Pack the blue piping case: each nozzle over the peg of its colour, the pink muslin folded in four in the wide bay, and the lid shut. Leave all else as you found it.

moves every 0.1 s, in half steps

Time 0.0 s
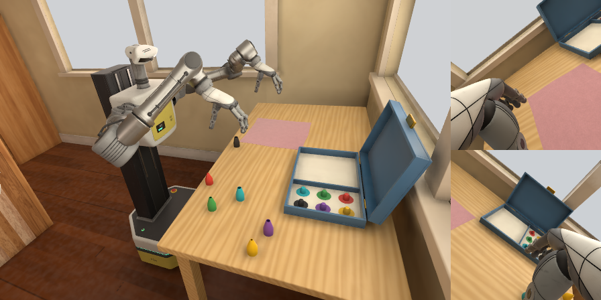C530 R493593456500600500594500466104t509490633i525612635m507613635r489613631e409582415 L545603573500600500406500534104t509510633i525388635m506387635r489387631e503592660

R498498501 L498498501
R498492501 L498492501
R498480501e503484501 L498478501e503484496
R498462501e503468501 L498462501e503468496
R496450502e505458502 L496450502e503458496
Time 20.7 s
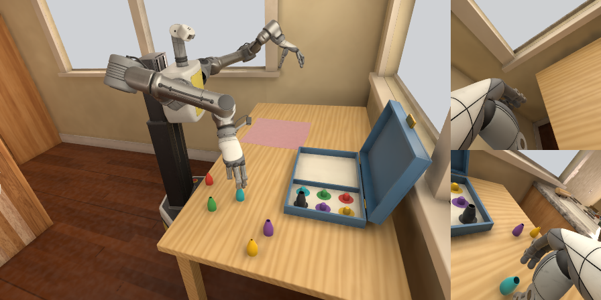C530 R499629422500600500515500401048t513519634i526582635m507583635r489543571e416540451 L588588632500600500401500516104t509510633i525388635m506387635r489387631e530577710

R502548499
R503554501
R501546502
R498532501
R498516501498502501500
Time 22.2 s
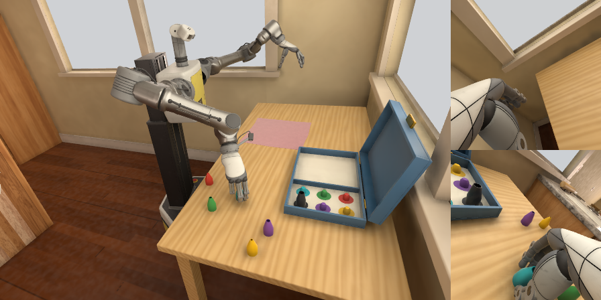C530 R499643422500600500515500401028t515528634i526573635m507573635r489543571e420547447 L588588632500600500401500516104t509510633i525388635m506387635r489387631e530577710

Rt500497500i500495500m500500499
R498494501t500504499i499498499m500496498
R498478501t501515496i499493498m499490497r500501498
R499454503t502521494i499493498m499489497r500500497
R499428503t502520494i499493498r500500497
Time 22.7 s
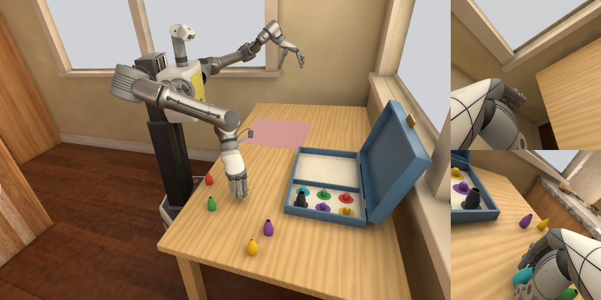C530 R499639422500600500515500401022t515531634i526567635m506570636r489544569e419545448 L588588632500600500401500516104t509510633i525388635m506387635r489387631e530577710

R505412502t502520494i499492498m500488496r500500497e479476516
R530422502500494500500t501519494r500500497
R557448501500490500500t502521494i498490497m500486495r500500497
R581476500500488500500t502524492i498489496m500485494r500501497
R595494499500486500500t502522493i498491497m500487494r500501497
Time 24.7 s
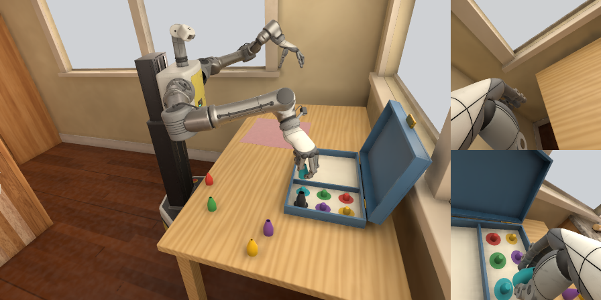C530 R553625422500600500541500409021t515530634i525566635m507570636r489546560e455578439 L588588632500600500401500516104t509510633i525388635m506387635r489387631e530577710

R505554502t500520494
R501546502t500519494
R497534504t500519494
R497526504t500519494
R498520501t500519494
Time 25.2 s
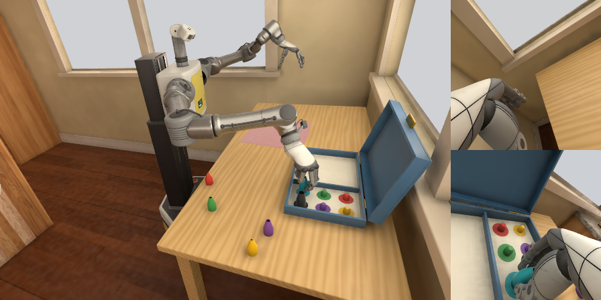C530 R554637422500600500541500409021t515531634i525566635m507570636r489546560e456583439 L588588632500600500401500516104t509510633i525388635m506387635r489387631e530577710

R498516501t500519494
Rt500519494i499493498
Rt500519494
Rt500519494
Rt500519494
R499498503t500515496i499495498m499491496
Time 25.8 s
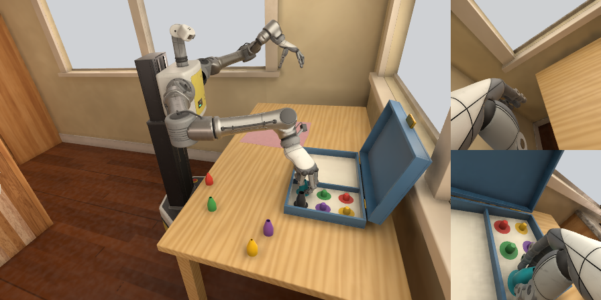C530 R554640422500600500541500409021t515531634i526566635m507570636r489546560e456584439 L588588632500600500401500516104t509510633i525388635m506387635r489387631e530577710

R499502503500498500500t500505499i500498500m500497499
R496504502t500499500i500501500m501500500
Rm500501500
R498492501i500501500
R499470503t500500499i500501500m500501500
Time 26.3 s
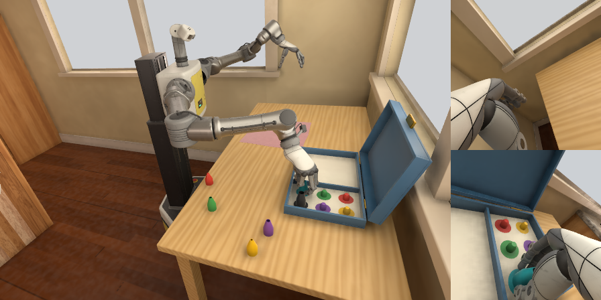C530 R554640422500600500542500409025t515529634i526568635m507572636r489546560e455584439 L588588632500600500401500516104t509510633i525388635m506387635r489387631e530577710

R498446501t500498500i500503500m500503500
R492418498t499494500i500509500m500506499r500499503
R482406487i500508500r500499505
R457434462t500498500m500502499r500499506
R434476435500502500500r500499506
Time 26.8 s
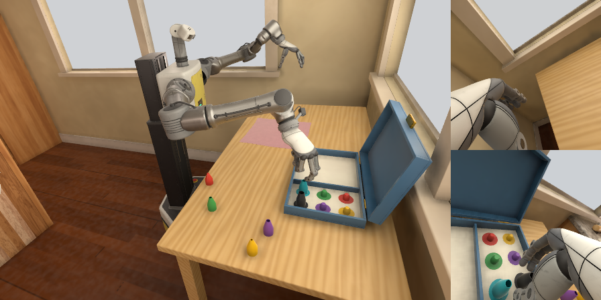C530 R552624419500600500542500409037t514523634i526576635m507578635r489545563e451576439 L588588632500600500401500516104t509510633i525388635m506387635r489387631e530577710

R419498421m500499500r500499505
R418502419r500499505
R420500422r500499503
R421500424
R422506426
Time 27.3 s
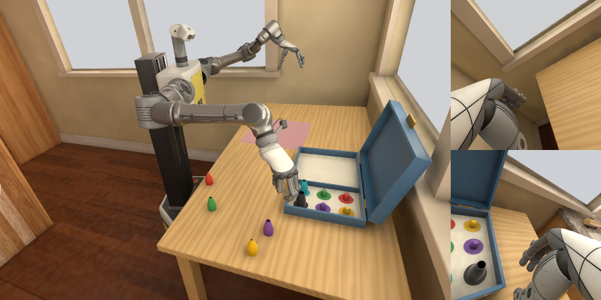C530 R530623396500600500541500409036t514524634i526577635m507577635r489544571e434565439 L588588632500600500401500516104t509510633i525388635m506387635r489387631e530577710

R427512430
R444514446
R464514467
R482510487
R492502498498502501500
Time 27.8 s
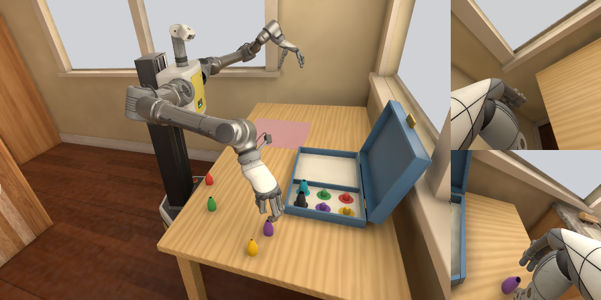C530 R517627384500600500541500409036t514524634i526577635m507577635r489544571e428560441 L588588632500600500401500516104t509510633i525388635m506387635r489387631e530577710

hold
hold
R500512496t500498500i500503500m500503500
R502530492t499495500i500506500m500506500
R503548494
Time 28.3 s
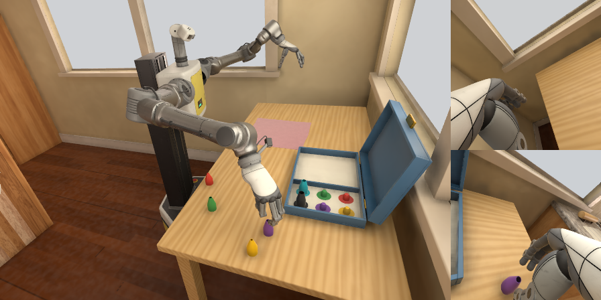C530 R518631382500600500540500409041t514523634i526580635m507580635r489544571e429562440 L588588632500600500401500516104t509510633i525388635m506387635r489387631e530577710

R502556499
R498546501
R497530504
R497514504
hold
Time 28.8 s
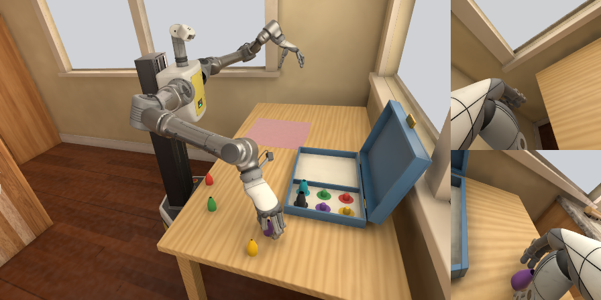C530 R518641382500600500540500409047t514520634i526583635m507583635r489544571e430567439 L588588632500600500401500516104t509510633i525388635m506387635r489387631e530577710

hold
hold
R498502501502500499500t501503500i500496500m500497500
R498506501t501507500i500493500m500493500
Rt502510500i500490500m500490500
Rt502510500i500490500m500490500
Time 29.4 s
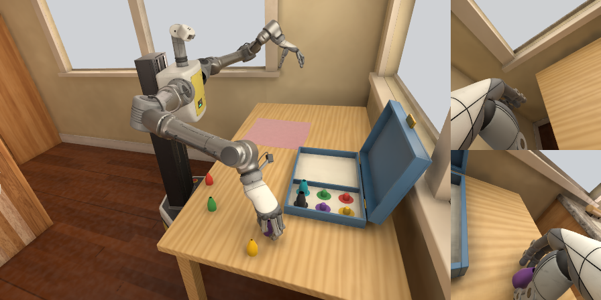C530 R518643382500600501540501409037t514524634i526578635m507578635r489544571e430568439 L588588632500600500401500516104t509510633i525388635m506387635r489387631e530577710

Rt501509501i499490500m500490500
Rt500503501i499495500m500498500
Rt500503499i499498499m499498499
R499494503t501515495i499495498m499493497r500500498
R499474503t502520493i499492497m499490496r500500497
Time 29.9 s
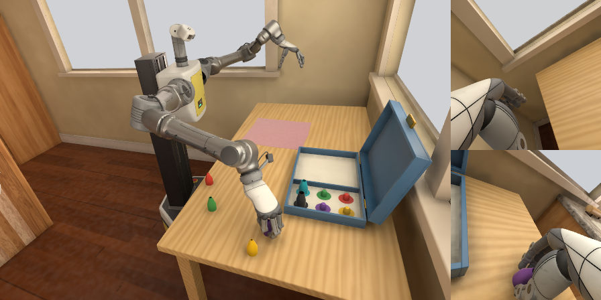C530 R518643382500600501540500409024t515530634i525569635m507571635r489544571e430568439 L588588632500600500401500516104t509510633i525388635m506387635r489387631e530577710

R499448503t501519494r500500497
R500418504500502500500t501518494i499490497m500488496r500500497
R506404506500500500500t501518495r500500497
R536424517500492500500t501518495r500500497
R570458529500484500500t501518495r500501497
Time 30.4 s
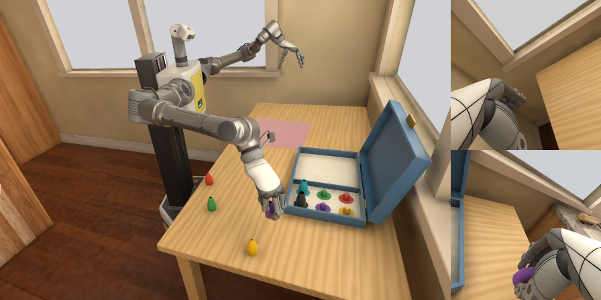C530 R521624384500600500542500409022t515531634i526568635m507571636r489544565e430563440 L588587633500600500401500516104t509510633i525388635m506387635r489387631e530577710

R592486537500480500500t501522493i498491497m499488495r500501497
R599496540500478500500t501521494i498492498r500501497
R600498544499476498500t501523492i498490497m500487495r500501497
R600498544499476498500t501519494i499492498m500489496
R597498541497478499500t501521493i499491497m500488495r500501499
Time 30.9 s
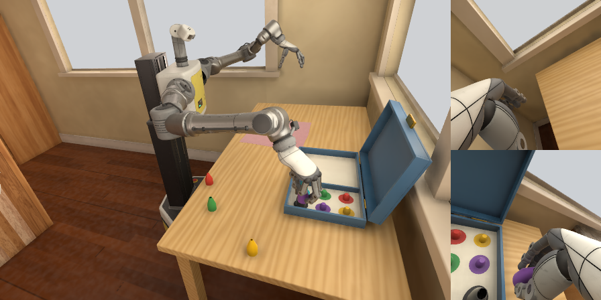C530 R547623394500600501560501420021t515532634i526568635m507571636r489545561e448577439 L588588632500600500401500516104t509510633i525388635m506387635r489387631e530577710

R590498538497480499500t501524492i498489497m499486495r500501499
R569500531499484498500t502527490i498488496m499485493
R546498523499490498500t502527490
R520496512499494498500t501526490
R506496506t500519494i498493498m501488496
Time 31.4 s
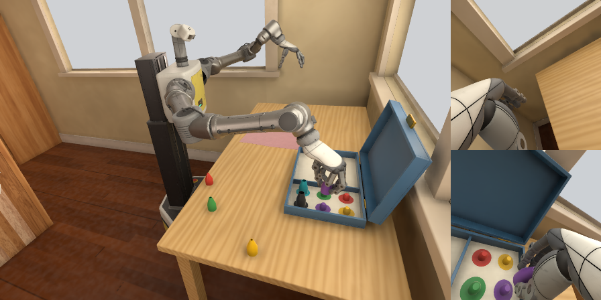C530 R564623400500600501569501428020t516532634i526567635m506571635r489546560e462582441 L588588632500600500401500516104t509510633i525388635m506387635r489387631e530577710

Rt500517495
Rt500518495
R496502502t500518494
R496526502498500501500t500519494
R496550505t500519494
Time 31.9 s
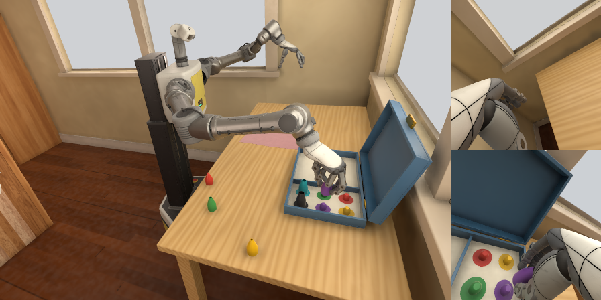C530 R564625400500600500570500428021t515532634i526567635m507571636r489546560e462582441 L588588632500600500401500516104t509510633i525388635m506387635r489387631e530577710

R498556505t500518494
R497546504t500518494
R499534503t500518494
R497526504t500518494m499488495
R497520504t500518494
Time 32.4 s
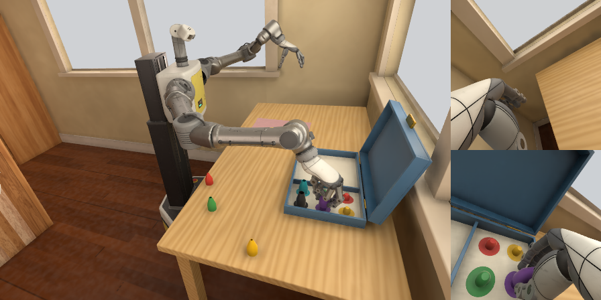C530 R564638401500600500570500428021t515532634i526567635m507571636r489546560e462587441 L588588632500600500401500516104t509510633i525388635m506387635r489387631e530577710

R496514502t500518494
R498506501t499518494
Rt499518495
Rt499518495
Rt499518494
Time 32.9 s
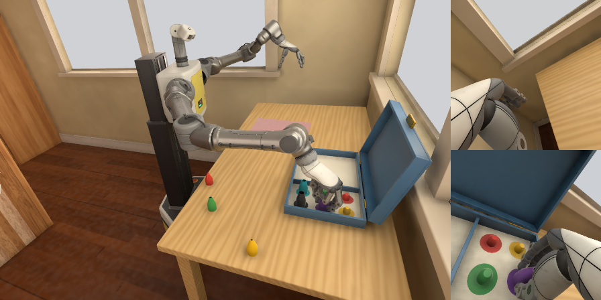C530 R564640401500600500570500428021t515531634i526567635m506571636r489546560e462588441 L588588632500600500401500516104t509510633i525388635m506387635r489387631e530577710

Rt499514496i499495499m500491497
R497500504t500505499i500498500m500497499
R498504505t500499500i500501500m500501500
hold
R499492503t500499500i500501500m500501500
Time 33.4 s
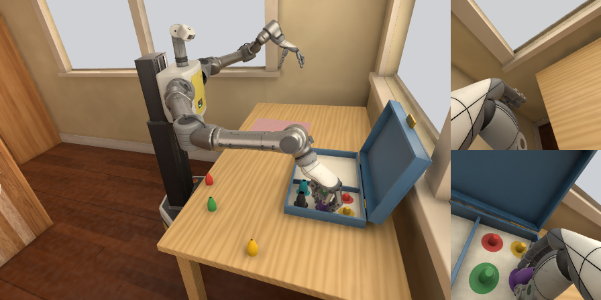C530 R564641401500600500570500428024t515530634i526568635m506572636r489546560e462588441 L588588632500600500401500516104t509510633i525388635m506387635r489387631e530577710

R498472501i500501500
R498450501t500498500i500503500m500503500
R494426501t499495500i500507500m500505500r500499503
R485412497499502498500m500504499r500499506
R457434482500508500500t500498500i499505500r500499507
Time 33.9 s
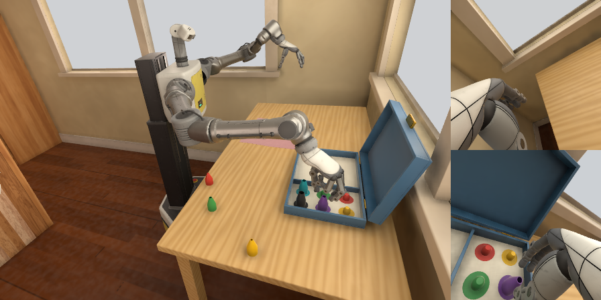C530 R563627400501600500569499428034t514525634i526574635m506577636r489545563e460582440 L588588632500600500401500516104t509510633i525388635m506387635r489387631e530577710

R428464466500512500500r500499506
R410488459500514500500r500499505
R407496457500516500500m500499500r500499504
R407498457501516502500
R407498457501516502500
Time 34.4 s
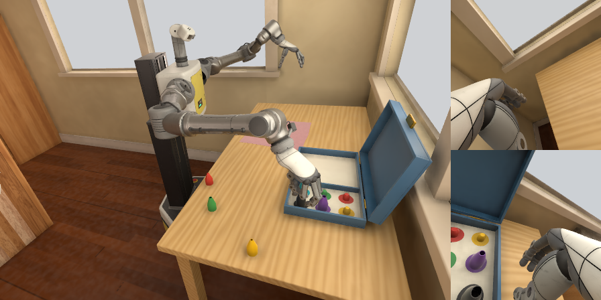C530 R541623389500600499559499419035t514525634i525577635m506577635r489544571e443574438 L588588632500600500401500516104t509510633i525388635m506387635r489387631e530577710

R405500458500516500500
R406500459500514500500
R405498458500514500500
R408500458500516500500
R410506459500516500500
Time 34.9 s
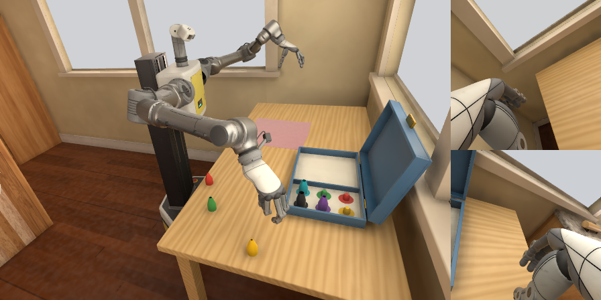C530 R517624378500600499547499412035t514525634i525577635m506576635r489544571e428561441 L588588632500600500401500516104t509510633i525388635m506387635r489387631e530577710

R419514464501514502500
R438516474501510502500
R459514483500506500500
R477504492
hold
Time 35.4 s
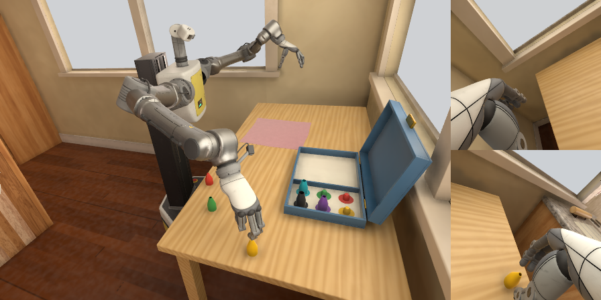C530 R503627371500600500540500408035t514525634i525577635m506576635r489544571e424554443 L588588632500600500401500516104t509510633i525388635m506387635r489387631e530577710

hold
hold
R505510488t499496500i500504500m500504500
R510526476t499494500i500506500m500506500
R508548480
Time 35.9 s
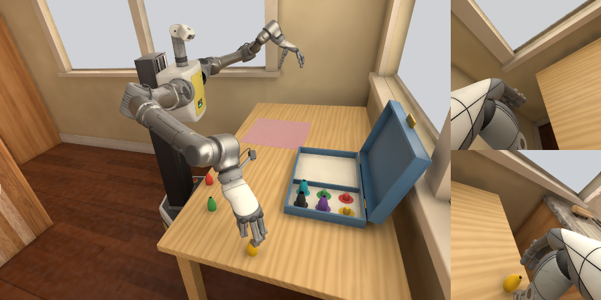C530 R504631367500600500540500408044t514521634i525581635m506581635r489544571e425559442 L588588632500600500401500516104t509510633i525388635m506387635r489387631e530577710

R502558492500500500500
R500552500
R497536504
R496516502
hold
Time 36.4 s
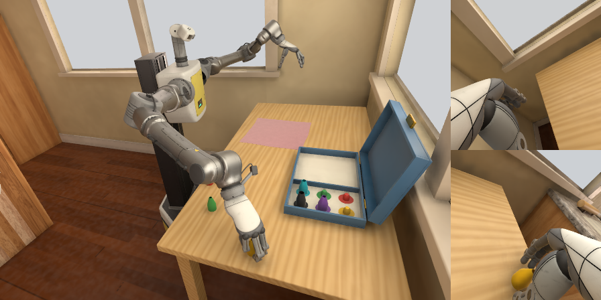C530 R504642367500600500540500408047t513519634i525583635m506582635r489544571e427566440 L588588632500600500401500516104t509510633i525388635m506387635r489387631e530577710

hold
hold
R499500503t501504500i500497500m500497500
R499504503t501507500i500493500m500493500
R499504503t502510500i500490500m500491500
Rt502511500i500489500m500490500
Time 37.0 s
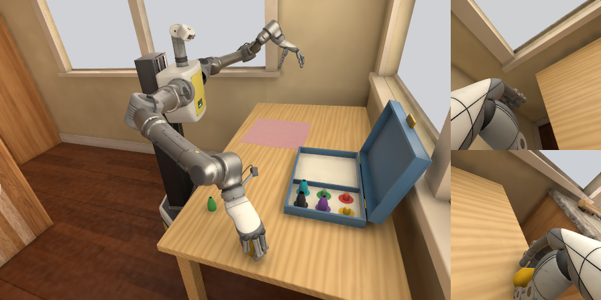C530 R505643367500600500540500408030t515528634i525574636m506574635r489544571e427567439 L588588632500600500401500516104t509510633i525388635m506387635r489387631e530577710

Rt502509500i500490500m500490500
Rt500504499i500497499m500497499r500500499
Rt501514496i499495498m500494497r500500497
R496494502t502525490i499491496m500489494
R496474502t502525491i499490497m500488495r500500497
